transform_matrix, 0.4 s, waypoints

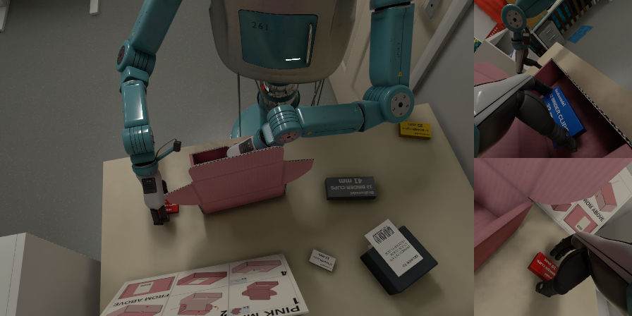R 583 -248 22, 0 0 -100, 96 27 0, 63, tips 15 8 124, 21 86 125, 4 86 125. L 446 -45 65, -1 0 -100, -41 91 0, 96, tips 15 14 122, 22 -104 125, 4 -102 125. Base. Camera 832 80 916, -43 -15 -89, -19 98 -8
right matrix: -0.266 0.964 -0.001 0.583 0.964 0.266 -0.005 -0.248 -0.004 -0.002 -1.000 0.022; gripper: 0.063; thumb: 0.015 0.008 0.124; index: 0.021 0.086 0.125; middle: 0.004 0.086 0.125
left matrix: -0.913 -0.407 -0.006 0.446 -0.407 0.913 -0.001 -0.045 0.006 0.001 -1.000 0.065; gripper: 0.096; thumb: 0.015 0.014 0.122; index: 0.022 -0.104 0.125; middle: 0.004 -0.102 0.125
base: 0.000 0.000 0.000

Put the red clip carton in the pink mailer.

right matrix: -0.268 0.963 -0.001 0.583 0.963 0.268 -0.002 -0.248 -0.001 -0.002 -1.000 0.016; middle: 0.004 0.087 0.125
left matrix: -0.913 -0.407 -0.004 0.446 -0.407 0.913 -0.002 -0.045 0.004 0.000 -1.000 0.024; gripper: 0.087; thumb: 0.016 -0.012 0.127; index: 0.021 -0.093 0.128; middle: 0.004 -0.094 0.126
